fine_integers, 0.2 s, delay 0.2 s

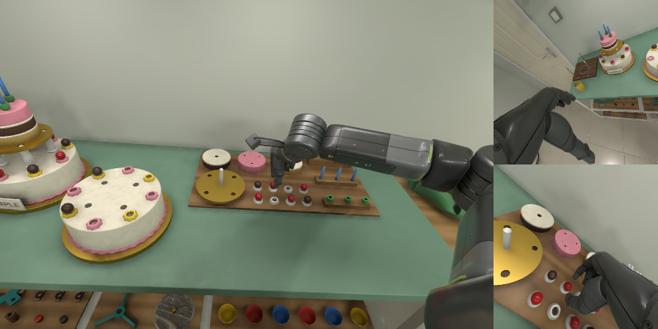R 500 -440 53, 0 0 -100, 86 -51 0, 18, tips 15 24 124, 16 70 126, 6 44 74, -10 40 66, -21 39 60. L 462 372 356, 0 0 -100, -100 0 0, 96, tips 15 12 123, 21 -106 124, 4 -106 125, -13 -107 122, -28 -104 102. Base. Head -35 30. Camera 139 -52 476, 63 -50 -59, -57 -82 8
50032,-43968,5283,27307,15500,-49,1782,1499,2376,12411,1569,6958,12583,608,4358,7407,-1006,4010,6610,-2094,3912,5978,46156,37164,35616,22202,-22199,-9,9600,1502,1201,12308,2110,-10565,12424,399,-10619,12530,-1254,-10691,12154,-2814,-10436,10222,0,0,0,-6083,5187

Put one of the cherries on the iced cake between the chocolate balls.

50295,-44001,2950,27317,15501,-52,982,1510,2833,12410,1532,6355,12511,608,4358,7506,-1006,4110,6609,-2199,3912,5962,46176,37141,35607,22193,-22188,0,9600,1502,1201,12308,2110,-10565,12424,399,-10619,12530,-1254,-10691,12154,-2814,-10436,10222,-16,-9,1,-6078,5186
